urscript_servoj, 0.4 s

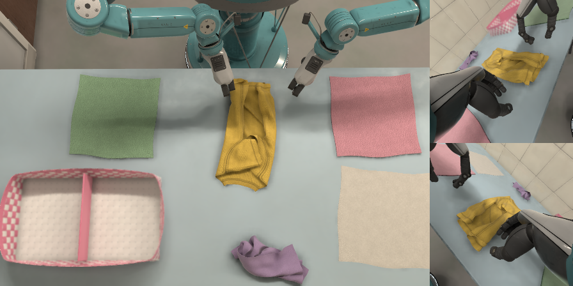R joints 102 35 -111 135 41 -70 100, 400 -61 855, -10 10 -99, 96 26 -7, 31, tips 15 24 124, 21 70 125, 4 70 125. L joints 71 59 -78 138 47 -66 56, 399 144 855, -11 -8 -99, -89 46 6, 29, tips 15 -24 124, 21 -69 125, 4 -69 125. Torso joints 240. Base. Camera 876 -86 2042, -23 -1 -97, -1 100 0
servoj([1.7739, 0.6073, -1.9370, 2.3479, 0.7177, -1.2170, 1.7443]) # right
rq_move(173) # right
set_thumb([0.015, 0.024, 0.124]) # right
set_index([0.021, 0.070, 0.125]) # right
set_middle([0.004, 0.070, 0.125]) # right
servoj([1.2386, 1.0315, -1.3618, 2.4032, 0.8170, -1.1526, 0.9844]) # left
rq_move(177) # left
set_thumb([0.015, -0.024, 0.124]) # left
set_index([0.021, -0.069, 0.125]) # left
set_middle([0.004, -0.069, 0.125]) # left
set_torso([0.240])
set_base([0.000, 0.000, 0.0000])

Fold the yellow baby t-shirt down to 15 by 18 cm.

servoj([1.7743, 0.6038, -1.9362, 2.3496, 0.7173, -1.2223, 1.7475]) # right
rq_move(174) # right
set_middle([0.004, 0.071, 0.126]) # right
servoj([1.2376, 1.0366, -1.3605, 2.4041, 0.8229, -1.1470, 0.9829]) # left
rq_move(176) # left
set_base([-0.005, 0.005, -0.0003])
